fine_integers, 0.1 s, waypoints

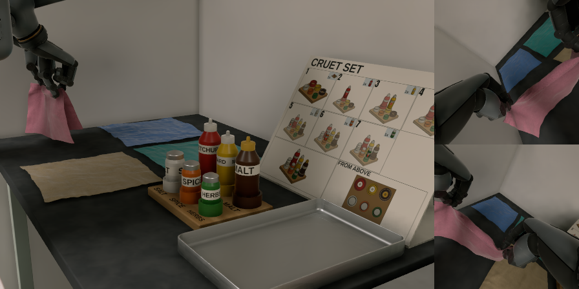R 380 56 170, 2 14 -99, 94 -35 -3, 0, tips 14 44 121, 24 53 123, 6 45 63, -14 43 56. L 474 215 171, 7 13 -99, -88 47 0, 0, tips 17 -49 120, 24 -55 125, 6 -48 121, -14 -43 56. Base. Camera -455 -861 390, 83 48 -28, 50 -87 1
37961,5597,17047,-24978,-17232,-1490,0,1357,4422,12065,2408,5309,12259,560,4506,6345,-1354,4257,5624,47384,21476,17104,-15511,25784,1188,0,1707,-4889,12042,2422,-5543,12528,560,-4825,12144,-1356,-4279,5630,0,0,0

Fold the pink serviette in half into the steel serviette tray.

37946,5625,17025,-24961,-17245,-1503,25,1919,6076,11278,2215,3578,11340,560,4508,6335,-1339,4230,5658,47293,21449,17163,-15513,25792,1191,66,2014,-6405,11310,2327,-3978,11892,560,-4382,11901,-1345,-4283,5621,87,0,-5
